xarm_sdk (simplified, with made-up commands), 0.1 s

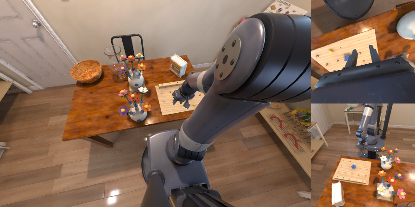R 330 -41 171, 11 14 -98, -6 99 13, 37. Base. Head -8 60. Camera 7 145 745, 50 -7 -86, -13 -99 0
arm.set_servo_cartesian([329.8, -41.4, 170.9, 172.5, 6.8, -177.3])
arm.set_gripper_position(289)
base.move(0.0, 0.0, 0.0)
head.move(-7.6, 59.7)

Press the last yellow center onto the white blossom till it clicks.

arm.set_servo_cartesian([342.1, -89.5, 140.8, 175.2, 4.8, -177.5])
base.move(0.0, -0.1, 0.0)
